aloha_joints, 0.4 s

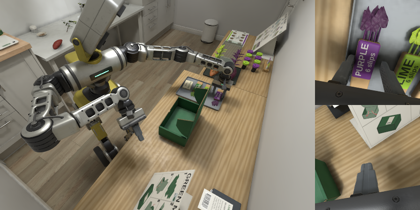R joints 100 21 -95 119 -121 93 -77, 450 -37 933, 64 -6 -76, -9 -100 0, 0. L joints 73 61 -70 41 81 -86 -93, 467 597 798, 0 0 -100, -95 -31 0, 51. Torso joints 315. Base. Camera 759 -225 1552, -49 45 -75, 67 74 1
[1.268, 1.060, -1.227, 0.707, 1.413, -1.505, -1.628, 0.46, 1.749, 0.372, -1.655, 2.074, -2.118, 1.630, -1.349, 0.00, 0.315, 0.000, 0.000, 0.000]

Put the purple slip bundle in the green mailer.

[1.248, 1.054, -1.224, 0.695, 1.418, -1.486, -1.634, 0.46, 1.749, 0.372, -1.655, 2.074, -2.118, 1.630, -1.349, 0.00, 0.315, 0.000, 0.000, 0.000]
